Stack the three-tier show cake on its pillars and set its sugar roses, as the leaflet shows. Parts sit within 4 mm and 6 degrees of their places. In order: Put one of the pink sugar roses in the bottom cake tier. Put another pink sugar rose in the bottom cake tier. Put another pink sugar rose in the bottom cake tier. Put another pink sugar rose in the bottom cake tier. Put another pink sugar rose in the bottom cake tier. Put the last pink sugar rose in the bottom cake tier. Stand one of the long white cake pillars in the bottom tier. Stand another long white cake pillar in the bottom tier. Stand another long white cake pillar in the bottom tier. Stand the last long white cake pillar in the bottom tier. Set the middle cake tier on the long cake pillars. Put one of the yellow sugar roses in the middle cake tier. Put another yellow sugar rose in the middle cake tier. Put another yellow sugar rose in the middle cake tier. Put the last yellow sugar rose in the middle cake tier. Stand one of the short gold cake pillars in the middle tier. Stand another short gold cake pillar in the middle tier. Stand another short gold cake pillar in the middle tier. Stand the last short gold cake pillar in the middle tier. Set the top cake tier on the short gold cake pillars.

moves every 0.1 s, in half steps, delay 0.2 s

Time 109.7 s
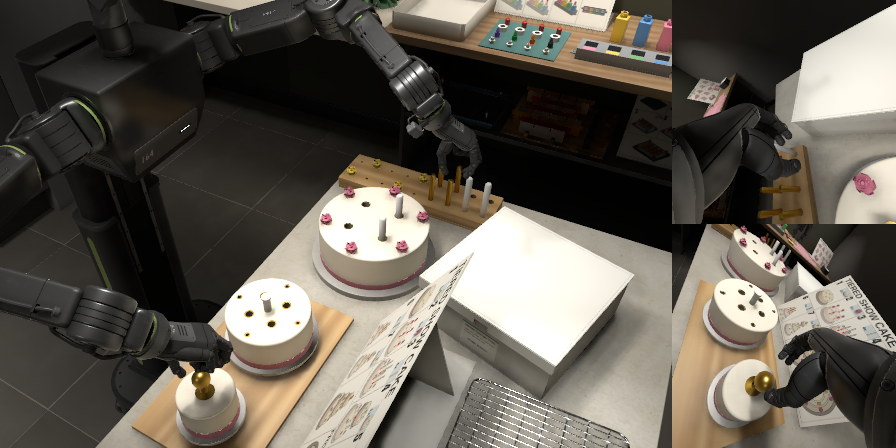C542 R445688381500600500591500540044t513511604i520567605m505568605r492534556l482532550e355638396 L559679489499600500401499511028t513481605i520440606m506441605r492466555l482467550e494623556

L587550557500484498500
L556554539500490498500
L530552522
L508536508
hold
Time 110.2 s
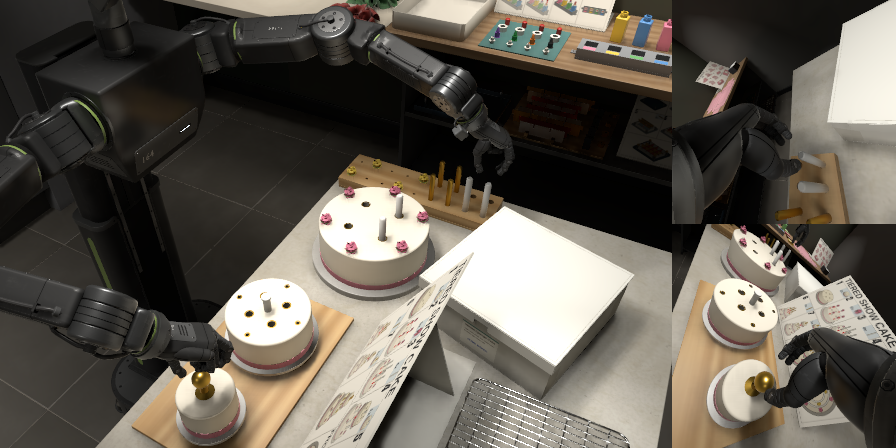C542 R445688381500600500591500540044t513511604i520567605m505568605r492534556l482532550e355638396 L578687500499600500400499499028t513481605i520440606m506441605r492466555l482467550e496635550

hold
hold
L497500503
hold
hold
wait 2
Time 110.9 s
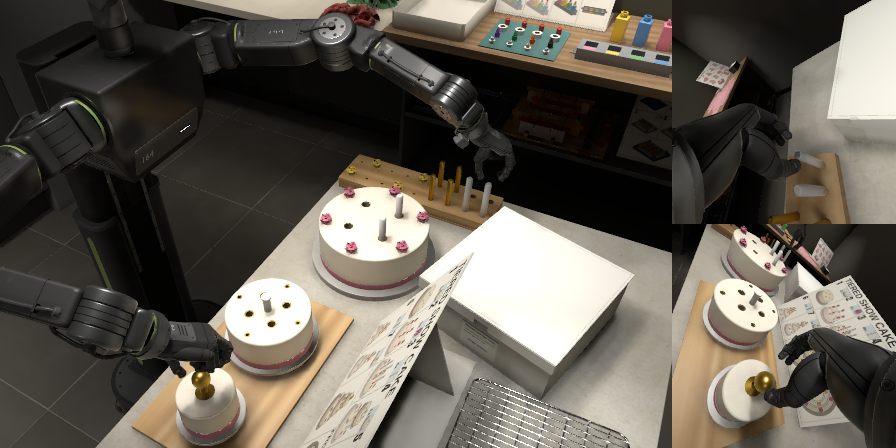C542 R445688381500600500591500540044t513511604i520567605m505568605r492534556l482532550e355638396 L578691501500600500400500499028t513481605i520440606m506441605r492466555l482467550e497638550

hold
hold
Le499496487
L495498503
hold
L495498503
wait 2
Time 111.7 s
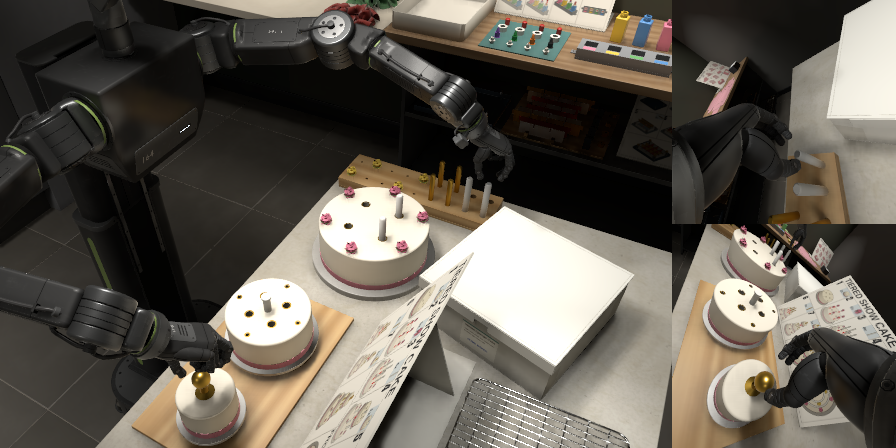C542 R445688381500600500591500540044t513511604i520567605m505568605r492534556l482532550e355638396 L578691500500600500400500499028t513481605i520440606m506441605r492466555l482467550e496636549

L497512503
L497522503
L497532503
L497536503t500497500i500504500m500503500
L497536503t500494500i500506500m500505500
L497532503i500506500m500505500
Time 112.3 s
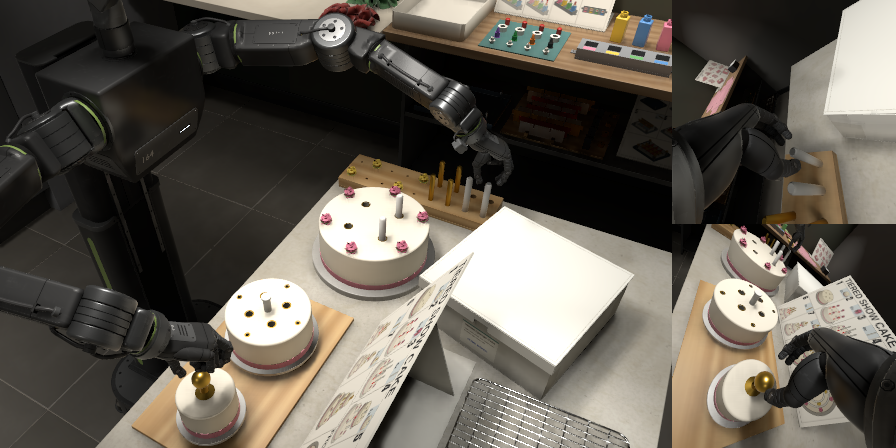C542 R445688381500600500591500540044t513511604i520567605m505568605r492534556l482532550e355638396 L578695500500600500400500499028t513481605i520440606m506441605r492466555l482467550e497638549

L497520503t500495500i500506500m500506500
L497510503t500496500i500506500m500506500
Lt500496500i500506500m500506500
L497500503t500495500i500507500m500506500
Lt500499500i500507500
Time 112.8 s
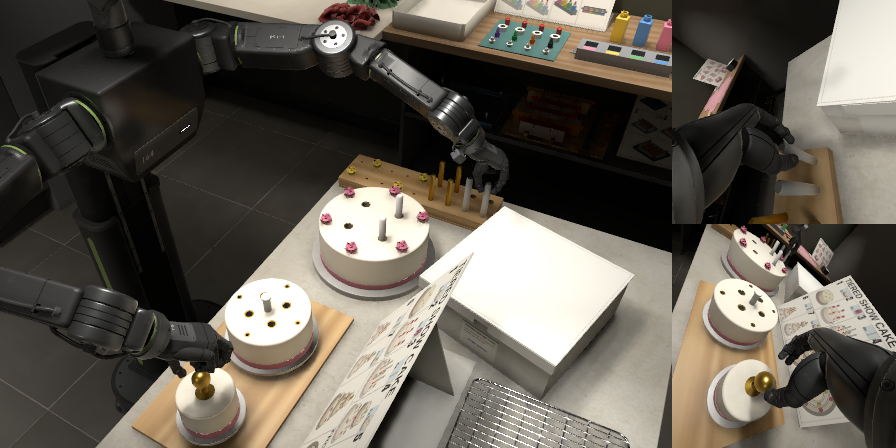C542 R445688381500600500591500541044t513511604i520567605m505568605r492534556l482532550e355638396 L578700501500600500400500499011t513473605i520450606m506449606r492466555l482467550e497641549

Lt500498499i499504499m500502499
Lt500492497i498503498m499503498r500500499l501500499
Lt501486495i498503497m499504497r500500497l501500498
hold
Lt502489497l500500498
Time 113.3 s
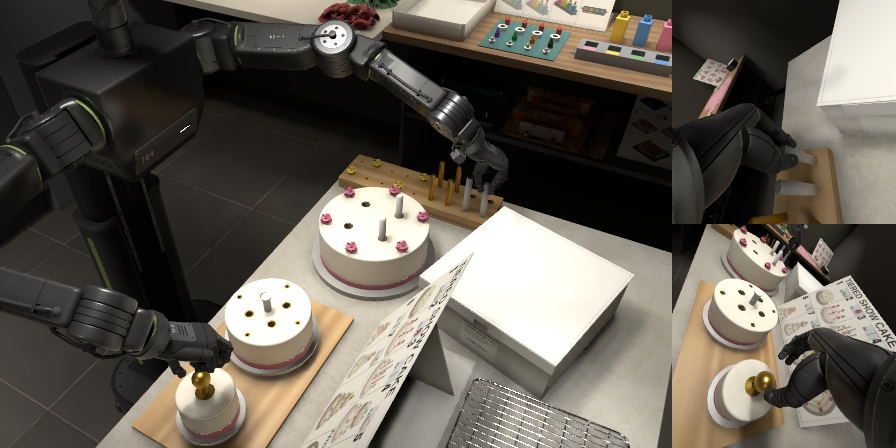C542 R445688381500600500591500540044t513511604i520567605m505568605r492534556l482532550e355638396 L578700501500600500400500499007t512474605i520455606m505453605r492466555l482467550e497641549

L497488503t501491498r500500498l500500498
L497470503t501492498i499505498r500500498
L497450503t500492498r500500498l501500498
L497434503
L491416502r500500498l500500498
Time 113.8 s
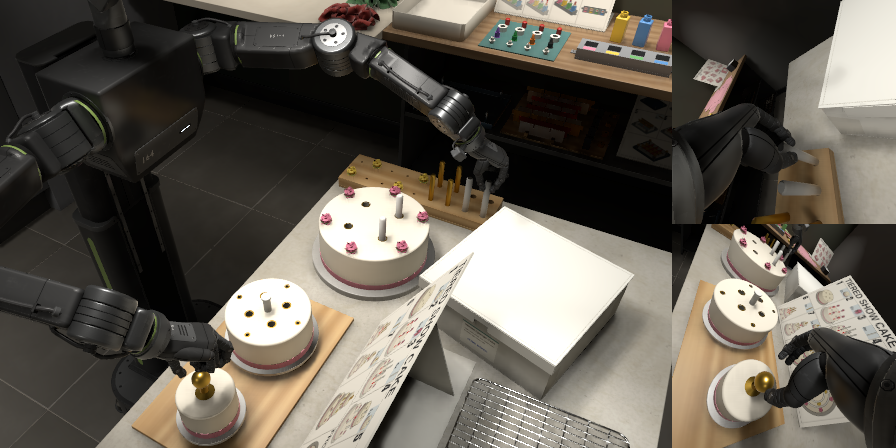C542 R445688381500600500591500541044t513511604i520567605m505568605r492534556l482532550e355638396 L578698500500600500400500499006t513471604i520453605m505452605r492466551l482467547e497640549

L484396498500502500500
L469384492500506500500e490434516
L453380488500510500500
L434384483500516500500t500490497m500506498r500499499l500499499
L417396477500520500500t500489496i499506498
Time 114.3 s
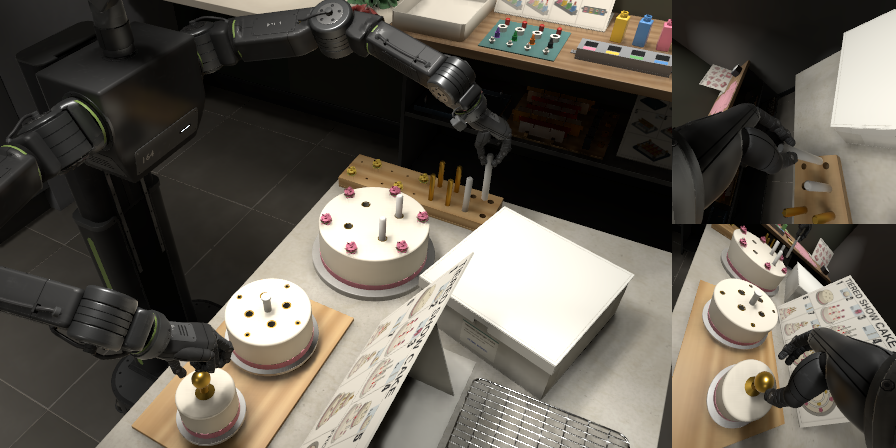C542 R445688381500600500591500540044t513511604i520567605m505568605r492534556l482532550e355638396 L575678499500600500400500501006t513472604i520453605m505452605r492467549l482467545e496631552

L402410471500524502500t500488496r500499499l500499499
L391428466500526502500r500499499l500499499e479444540
L382444462500528502500m500507497e479450536
L374460460500530502500e480458532
L370474459500530502500e483468525
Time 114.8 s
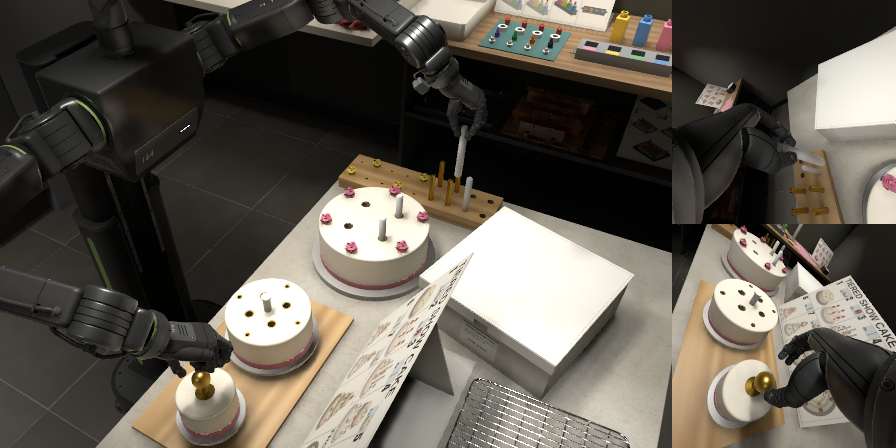C542 R445688381500600500591500541044t513511604i520567605m505568605r492534556l482532550e355638396 L557659493501600500401501516006t513471604i520454605m505451606r492465548l482465543e492616561

L368486458500532502500r499499499e487474519
L370498459501532502500
L370510459501532502500
L372522459500532502500
L374536460500530502500
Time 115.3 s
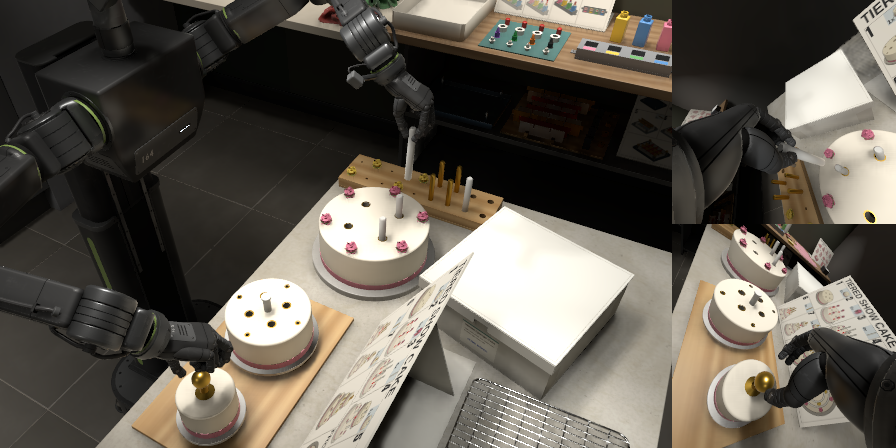C542 R445688381500600500591500541044t513511604i520567605m505568605r492534556l482532550e355638396 L530655484501600500407501538006t513471604i520454605m505451606r491464547l482465543e489609568

L382552462500528502500e501500482
L397572468500526502500e505506472
L422580476499520504500
L452576488
L478556497
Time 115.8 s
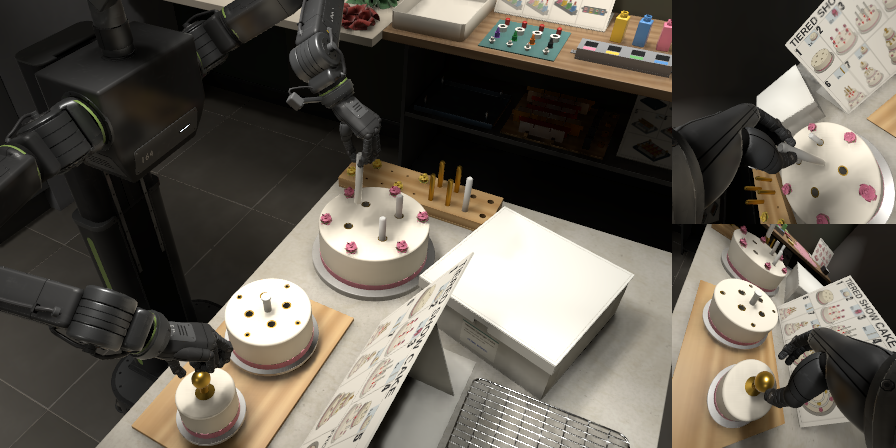C542 R445688381500600500591500540044t513511604i520567605m505568605r492534556l482532550e355638396 L506664476501600500417501556006t513471604i520454605m505451606r491464547l481465543e488607565

L493532502
L497512503
hold
hold
hold
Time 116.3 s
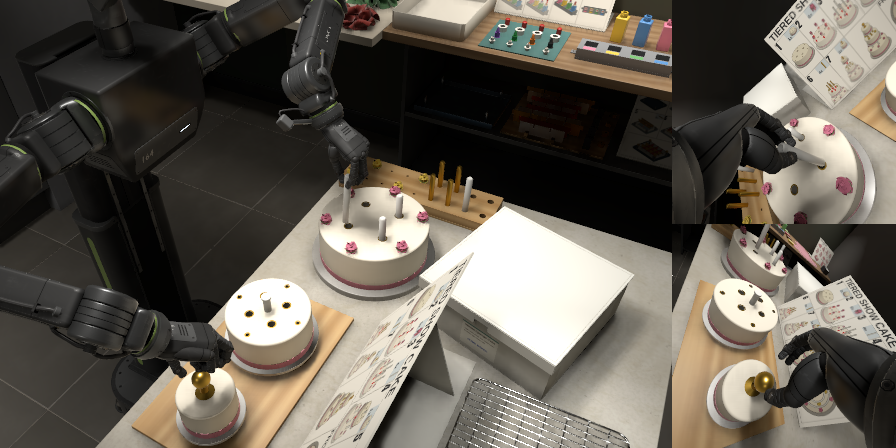C542 R445688381500600500591500541044t513511604i520567605m505568605r492534556l482532550e355638396 L502673475500600499419500558006t513471604i520454605m505451606r491464547l481465543e490611563

hold
hold
L501500504
hold
hold
L501498502
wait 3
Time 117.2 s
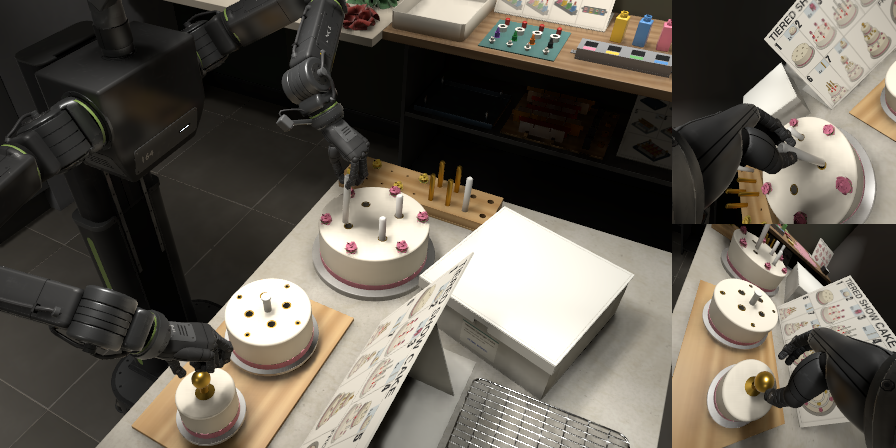C542 R445688381500600500591500540044t513511604i520567605m505568605r492534556l482532550e355638396 L502674475500600499419500558006t513471604i520454605m505451606r491464547l481465543e490611563

Lm500508496
hold
hold
L499500504
L502502507
L504506509
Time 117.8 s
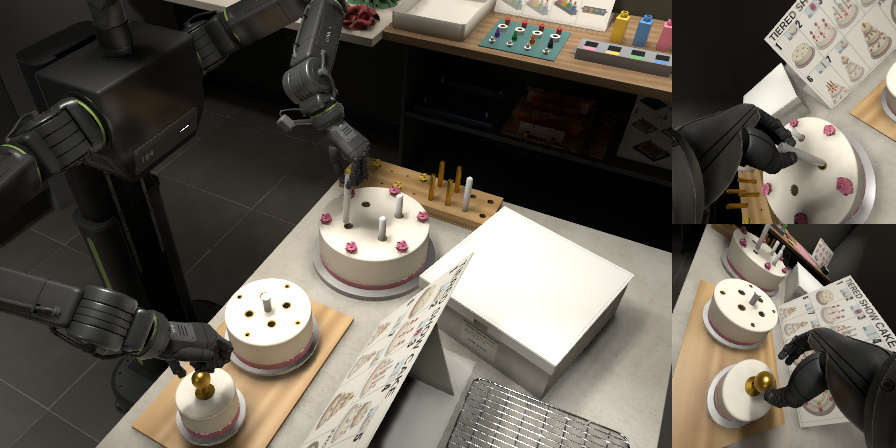C542 R445688381500600500591500540044t513511604i520567605m505568605r492534556l482532550e355638396 L502673475500600499419500558006t513471604i521454605m506452606r491464547l481465543e490611563

L506508510
L504508507
L502510507
L501510504
L499512504
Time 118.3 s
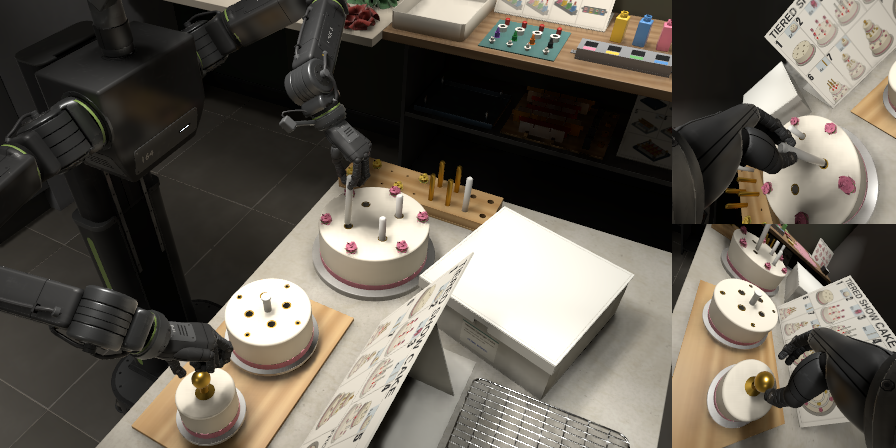C542 R445688381500600500591500540044t513511604i520567605m505568605r492534556l482532550e355638396 L503675476500600499419500558006t513471604i521454605m506451606r491464547l481465543e491612564

L499512504
L499512504
L499512504
L499510504
L499508504
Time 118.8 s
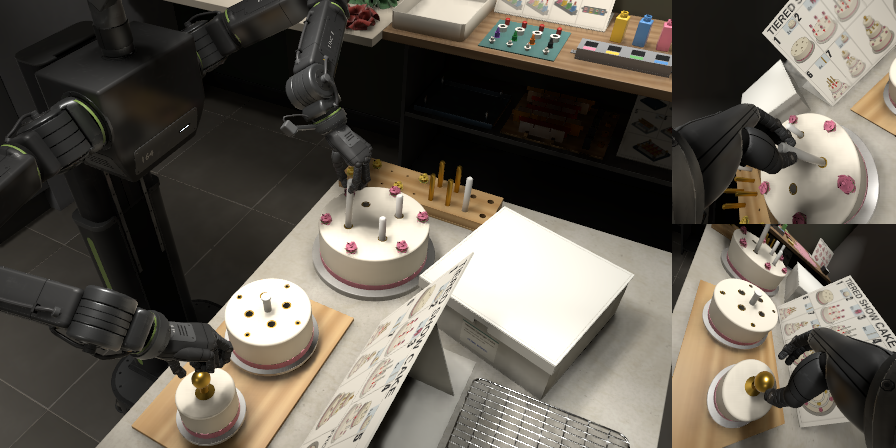C542 R445688381500600500591500540044t513511604i520567605m505568605r492534556l482532550e355638396 L503677476500600499419500558006t513471604i521454605m506451606r491464547l481465543e491613564

hold
L500502502
hold
hold
hold
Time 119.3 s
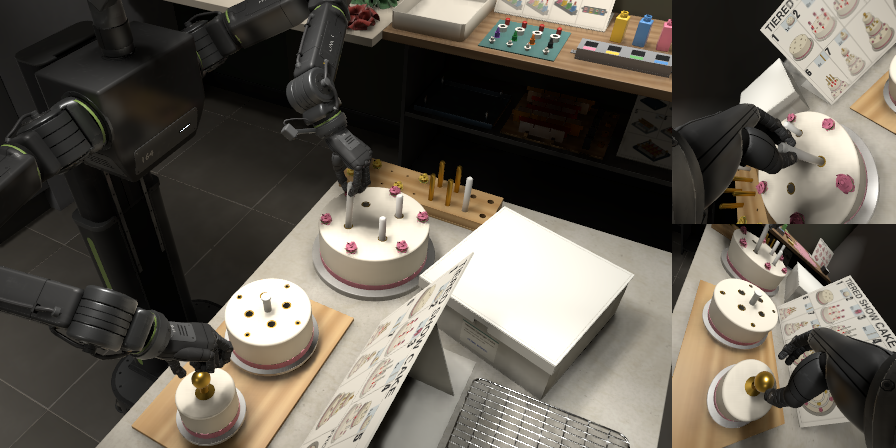C542 R445688381500600500591500540044t513511604i520567605m505568605r492534556l482532550e355638396 L503679476500600499419500558006t513471604i521454605m506451606r491464547l481465543e492614563

L494510499
L491522496e501504482
L491532496
L494538499
L498540501
L497540503
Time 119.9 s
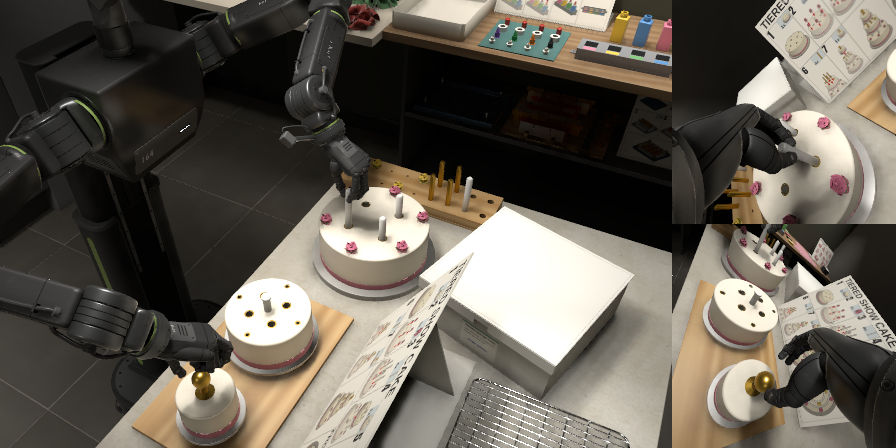C542 R445688381500600500591500540044t513511604i520567605m505568605r492534556l482532550e355638396 L502683475500600500419500558006t513471604i521454605m506451606r491464547l481465543e492615561

L499538504
L497532503t501491498i499503499m499507497
L498522501t500497499i500501500m500502499
Lt500501500i500499500m500499500
Li500499500m500498500
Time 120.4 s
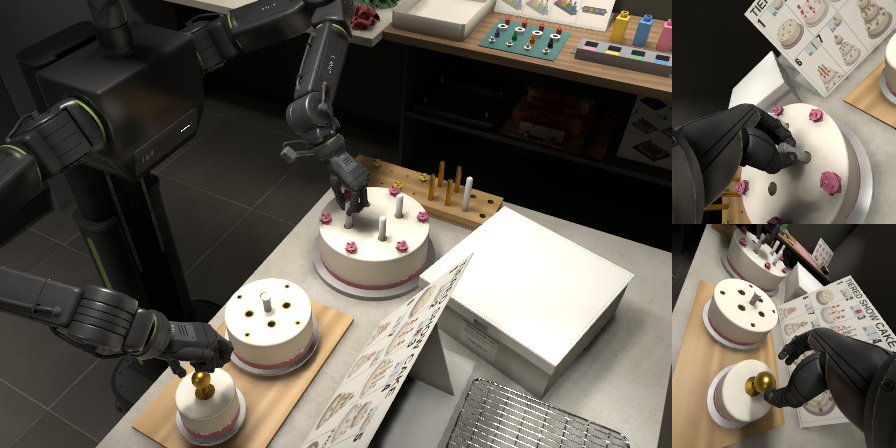C542 R445688381500600500591500541044t513511604i520567605m505568605r492534556l482532550e355638396 L502691475500600500419500558006t513472605i521453605m506452606r491464547l481465543e493619560

Lt500502500i500498500m500498500
Lt500502500i500498500m500498500
Lt500505500i500493500m500493500r500501501l500500501
Li499493500m500494500r501502503l500500502
Lt500502500m500496500r500501505l501502504
Lm499499500l500501502
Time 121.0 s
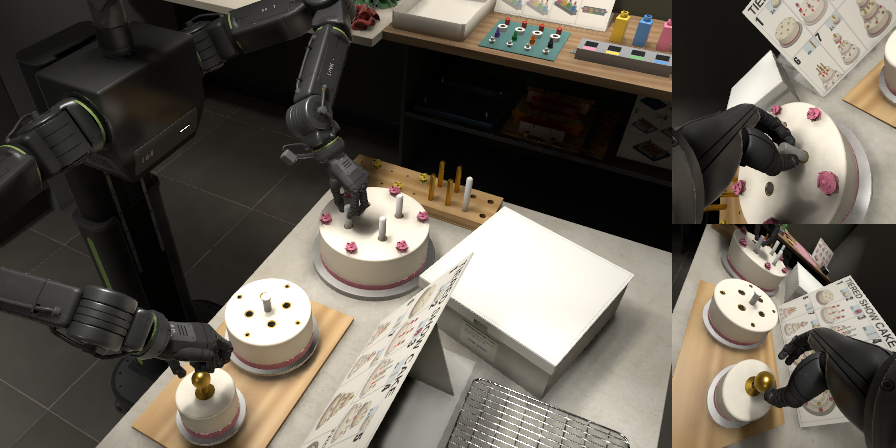C542 R445688381500600500591500540044t513511604i520567605m505568605r492534556l482532550e355638396 L502692475500600499419500558014t513475605i521450605m506447606r491464547l481465543e494620559

Lr500500502l501501504
Lr500500502
Ll501501502
Lr500500502l500500501
Lr500500502l500500501
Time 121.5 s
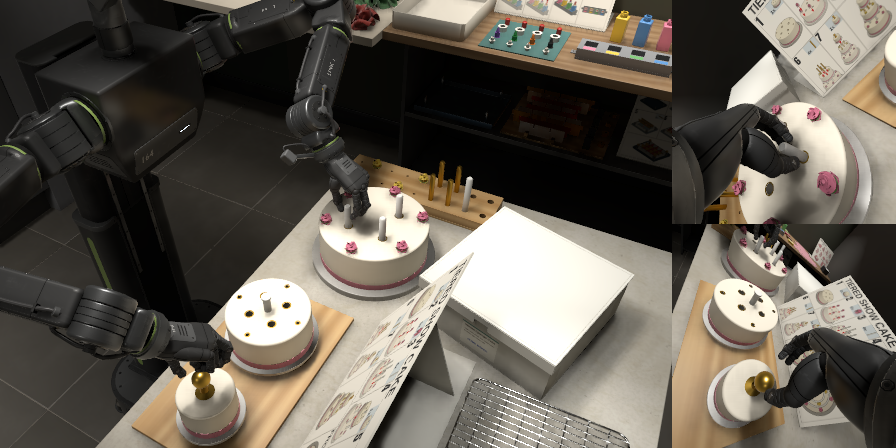C542 R445688381500600500591500540044t513511604i520567605m505568605r492534556l482532550e355638396 L502692475500600499419500558021t513477605i520444606m505443606r491466553l482467549e494620559

Ll500500501
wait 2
L499478504t500504500i500496500m500497500
L503458505
L515442512e489470518
L534438521
L567444536
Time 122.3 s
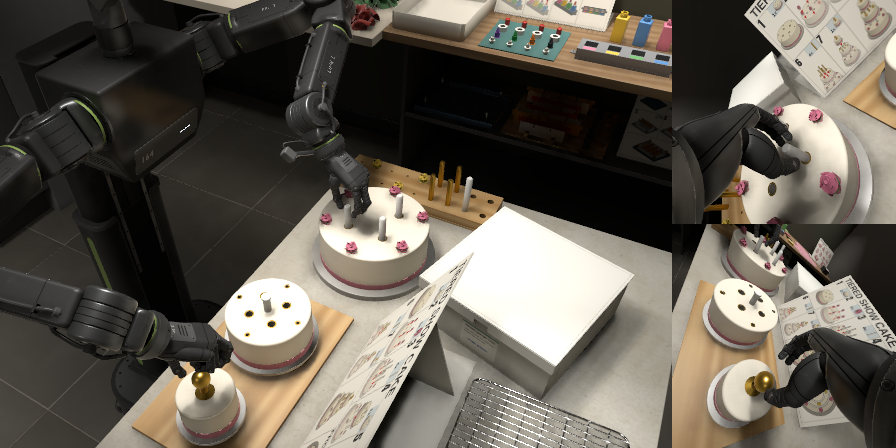C542 R445688381500600500591500540044t513511604i520567605m505568605r492534556l482532550e355638396 L502689475500600499419500558026t513480605i520441606m505441606r492466555l482467550e493619560

L597456549
L617470559500502500500
L626482565e502518548
L628490565
L628496565500500498500
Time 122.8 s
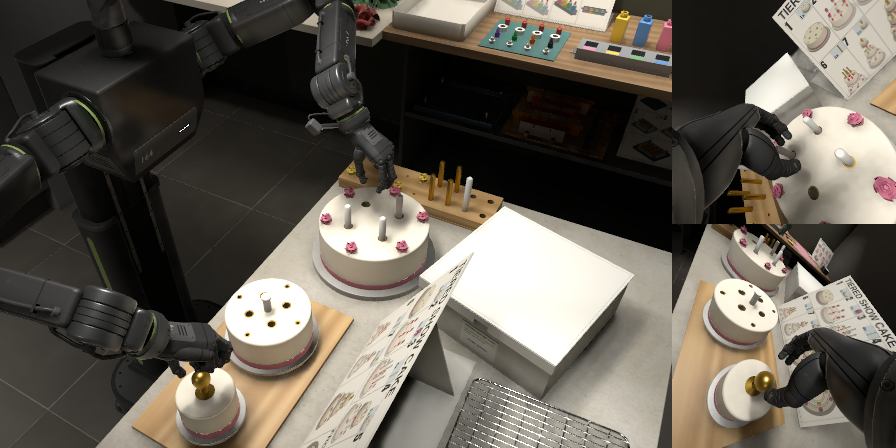C542 R445688381500600500591500540044t513511604i520567605m505568605r492534556l482532550e355638396 L517679481499600499419500559028t513481605i520440606m505440606r492466555l482467550e492616570

L628502565
L628508564
L628516564500500498500
L624524563e514544485
L615538558e515546475
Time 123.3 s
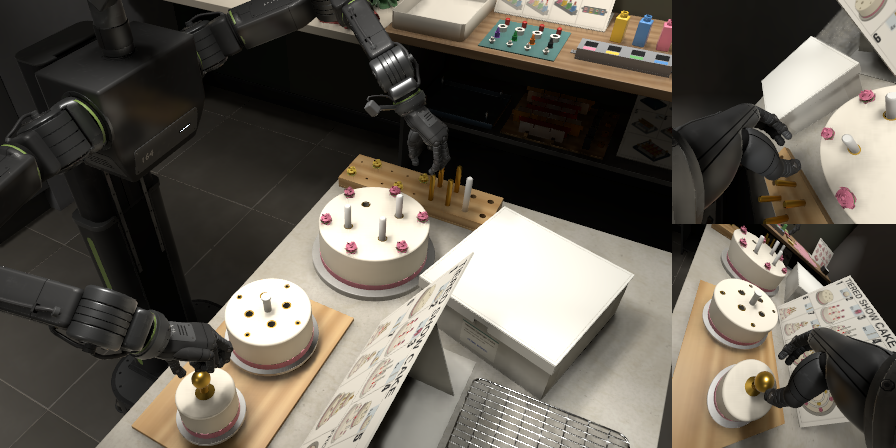C542 R445688381500600500591500540044t513511604i520567605m505568605r492534556l482532550e355638396 L544678494499600500420499559028t513481605i520440606m505440606r492466555l482467550e494623576

L598548552
L567554536
L536554521
L513538507
hold
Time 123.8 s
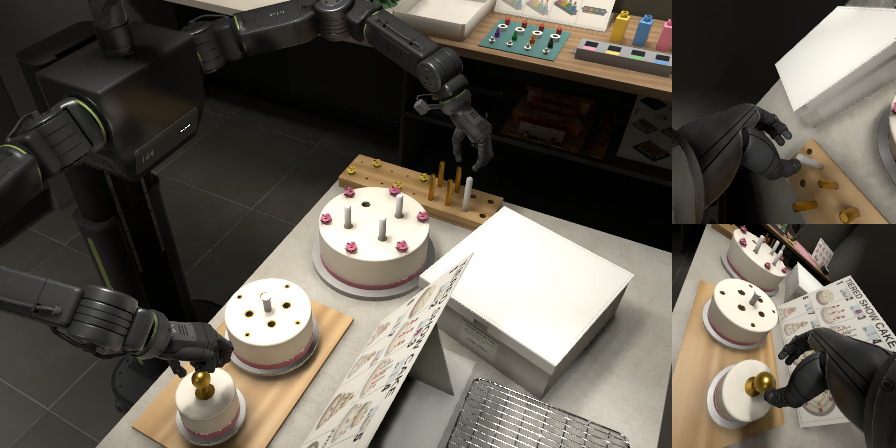C542 R445688381500600500591500540044t513511604i520567605m505568605r492534556l482532550e355638396 L567686505499600500420499560028t513481605i520440606m505440606r492466555l482467550e497632573

L498506501500500498500
hold
hold
hold
hold
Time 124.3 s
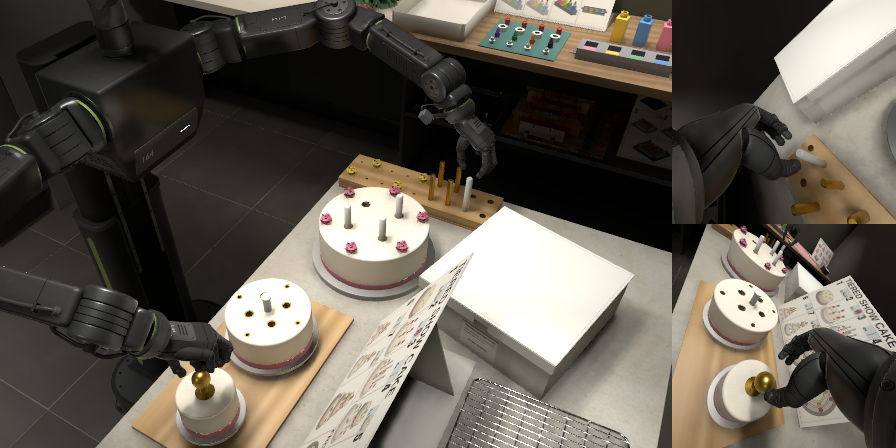C542 R445688381500600500591500540044t513511604i520567605m505568605r492534556l482532550e355638396 L569691506500600500420500560028t513481605i520440606m505440606r492466555l482467550e497635572

L496498501
L496498499
hold
L496498501
hold
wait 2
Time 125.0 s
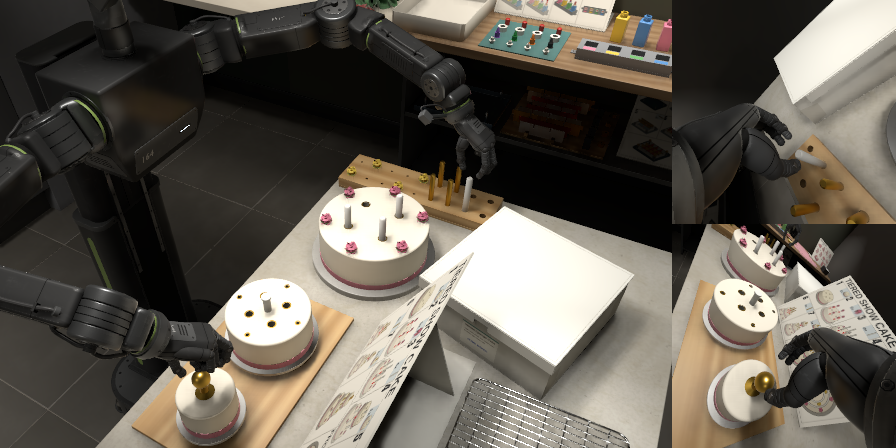C542 R445688381500600500591500540044t513511604i520567605m505568605r492534556l482532550e355638396 L569691506500600500420500560028t513481605i520440606m505440606r492466555l482467550e497635572

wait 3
L498512501
L498524501
L498534501
L498534501t500496500i500504500m500504500
L498534501t500494500i500506500m500506500
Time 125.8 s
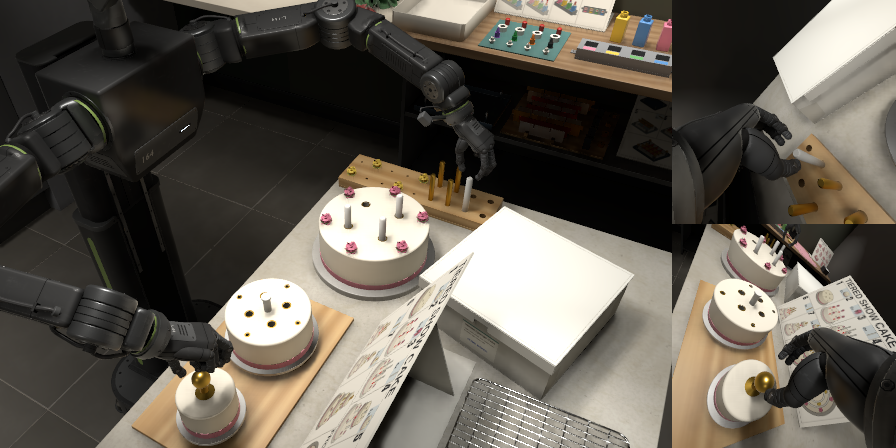C542 R445688381500600500591500540044t513511604i520567605m505568605r492534556l482532550e355638396 L569693506500600500420500560028t513481605i520440606m505440606r492466555l482467550e497636572

L498530501t500494500i500506500m500506500
L498522501t500495500i500506500m500506500
Lt500495500i500506500m500506500
Lt500496500i500506500m500506500
Lt500495500i500506500m500506500
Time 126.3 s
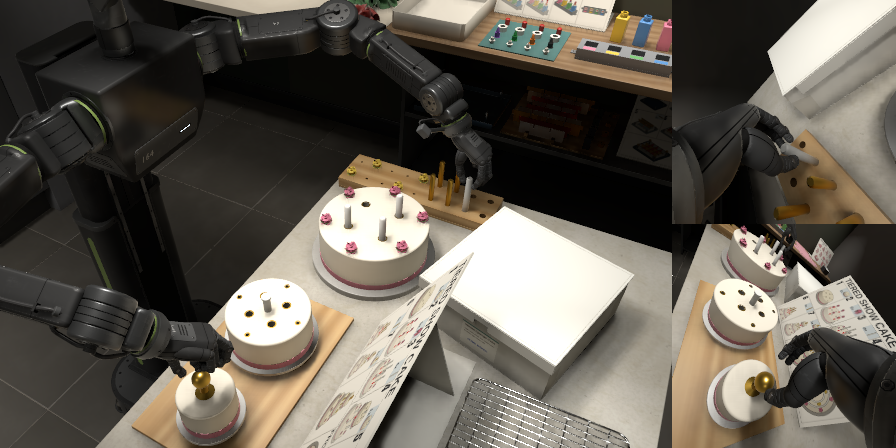C542 R445688381500600500591500540044t513511604i520567605m505568605r492534556l482532550e355638396 L569700506500600500420500560015t513475605i520447606m505447606r492466555l482467550e498639571

Lt499500500i500507500m500501499
Lt500496499i500502499m500503498
Lt501491497i499503498m500504497r500500499l500500499
Lt502486496i498503498m500506498r500500498l501500498
Lt501490497m500505498
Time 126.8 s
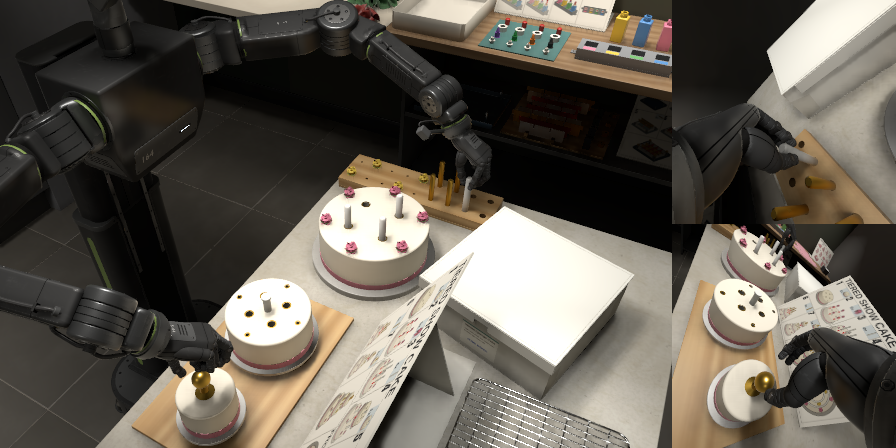C542 R445688381500600500591500540044t513511604i520567605m505568605r492534556l482532550e355638396 L569700506500600500420500560008t512474605i521454606m505452606r492466555l482467550e498639571

Li499504498r500500498l501500498
L497488503i499505498r500500498l500500498
L499470504r500500498
L497450503e498476500
L494434500r500500498l500500498e496468501
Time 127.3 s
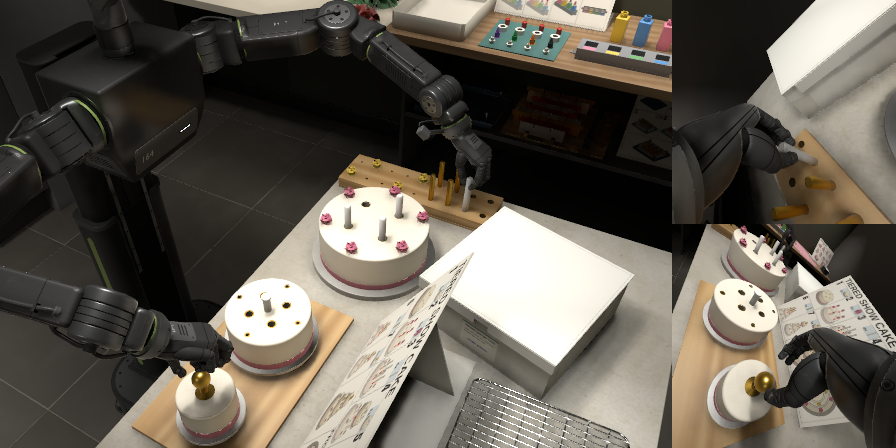C542 R445688381500600500591500540044t513511604i520567605m505568605r492534556l482532550e355638396 L569700506500600500420500560007t513472605i520453606m505452606r492466552l482467547e498639571

L478422497e494460509
L457410491e489448520
L429406486r500499498l500499498e484440531
L408412481t500490497i499505498e479438536
L390422476t501489496i499506498m499506497e477444535
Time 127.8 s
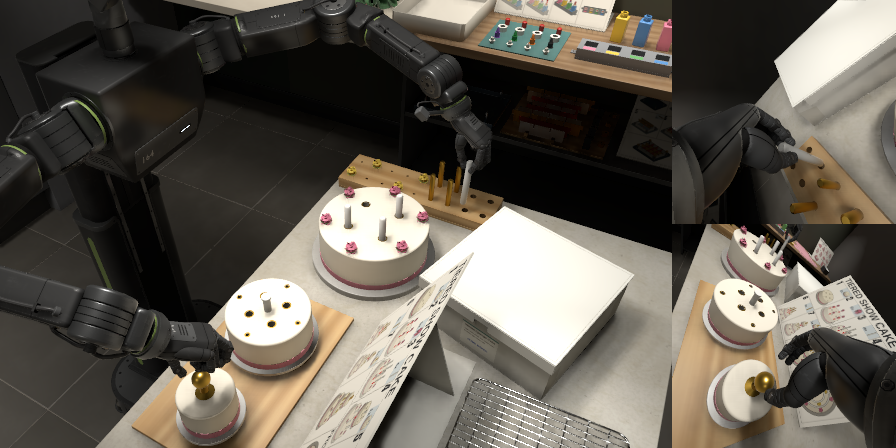C542 R445688381500600500591500541044t513511604i520567605m505568605r492534556l482532550e355638396 L566687505501600500420500560007t513472605i520453606m505452606r492466550l482467545e496632573

L381434474t501488496m499507497r500499499l500499499e476448531
L375446472e478454523
L371456471e479458517
L369466471r500499499e481460510
L368474468
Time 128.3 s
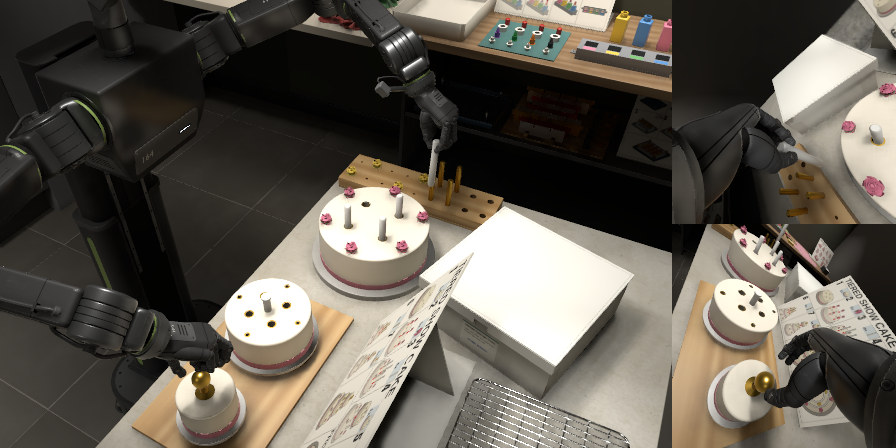C542 R445688381500600500591500541044t513511604i520567605m505568605r492534556l482532550e355638396 L545671500501600500420501559006t513471604i520453606m505452605r492465548l482465543e491620581

L373490470500500502500
L385510473
L412530482
L447542491
L476540498
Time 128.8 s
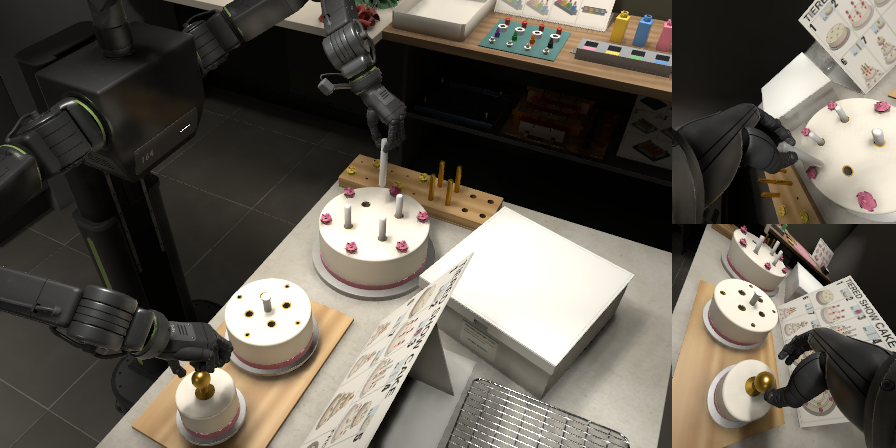C542 R445688381500600500591500541044t513511604i520567605m505568605r492534556l482532550e355638396 L518667493501600500419501559006t513471604i520453606m505452605r492464547l481465543e488613582

L491526502
hold
hold
hold
hold
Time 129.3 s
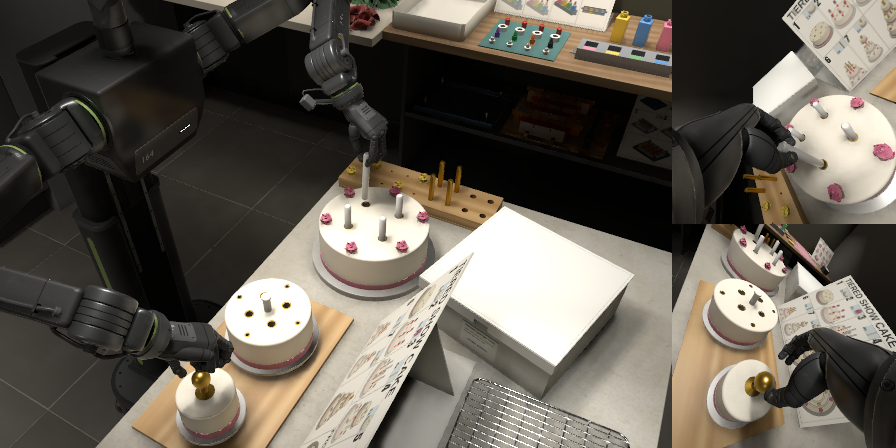C542 R445688381500600500591500541044t513511604i520567605m505568605r492534556l482532550e355638396 L512673492500600500419500559006t513471604i520453606m505452605r492464547l481465543e489614581

hold
Lt499488496i498507497m500506497
hold
hold
L500500502
L503504503
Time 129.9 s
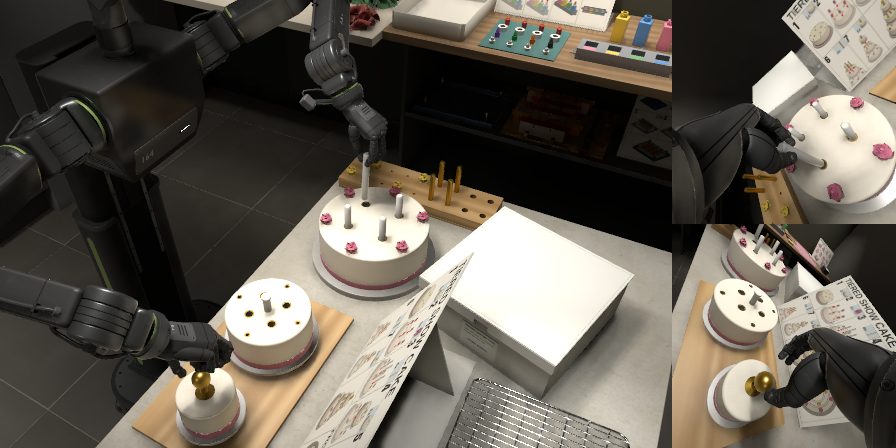C542 R445688381500600500591500540044t513511604i520567605m505568605r492534556l482532550e355638396 L512673492500600500420500559006t513471604i520453605m505452605r492464547l481465543e489614581

L506508501
L506510501
L501510502
L500510502
L499512504e501500496
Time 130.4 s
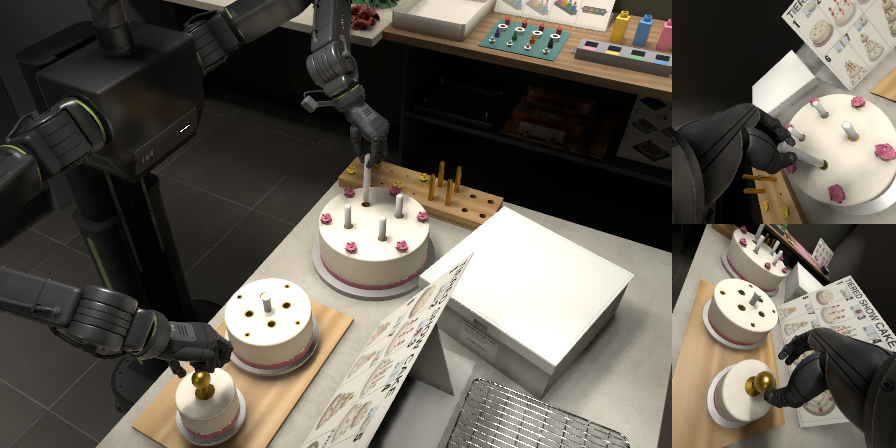C542 R445688381500600500591500540044t513511604i520567605m505568605r492534556l482532550e355638396 L513674492500600500420500559006t512471604i520453605m505452605r492464547l481465543e490615581

L499512504
L499512504
L500510502
L500510502
L500510502
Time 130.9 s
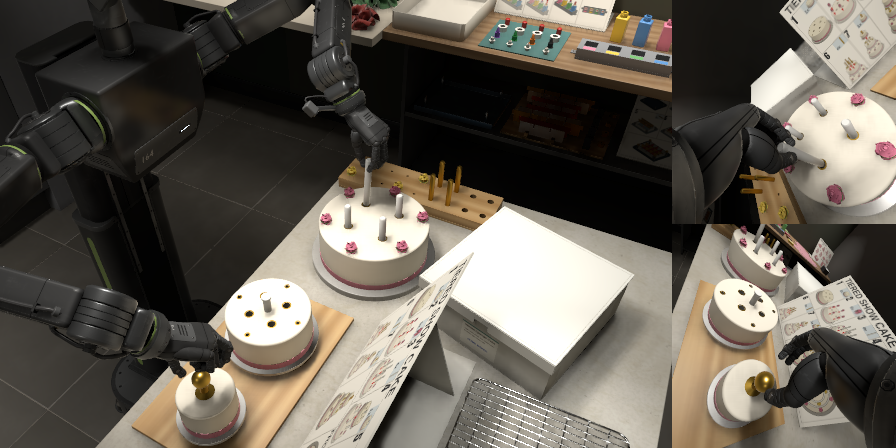C542 R445688381500600500591500540044t513511604i520567605m505568605r492534556l482532550e355638396 L513677492500600500420500559006t512471604i520453605m505452605r492464547l481465543e490615580

L497510503
hold
hold
hold
hold
